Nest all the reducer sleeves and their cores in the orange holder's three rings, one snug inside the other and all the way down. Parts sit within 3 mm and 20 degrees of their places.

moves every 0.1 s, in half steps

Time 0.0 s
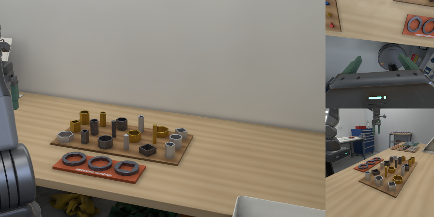C522 R386615536500600500600500492110e409506462

R502498499
B503501494
B511503479
B521506461
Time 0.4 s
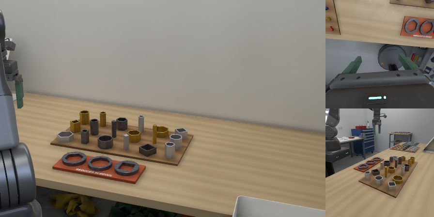C522 R390614540500600500599500488110e409506464

B528507448
B530507445
B526506451
B517505467
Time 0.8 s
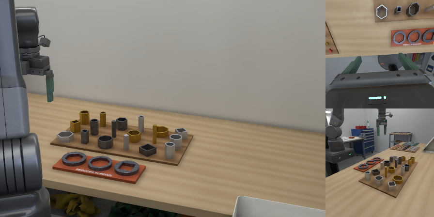C522 R409615557500600500596500473110e416506478

B507502486
hold
R501498494
hold
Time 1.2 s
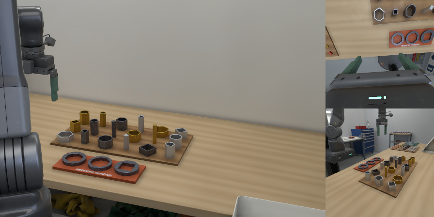C522 R410615557500600500596500472110e417506480

hold
hold
hold
R502504503
R505512511500502500460
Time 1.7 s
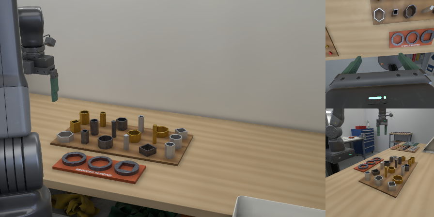C522 R410615558500600500596500472110e417506481

R512528528500504500460
R518544546500504500460
R523558564500506500500
R529564575503508500460
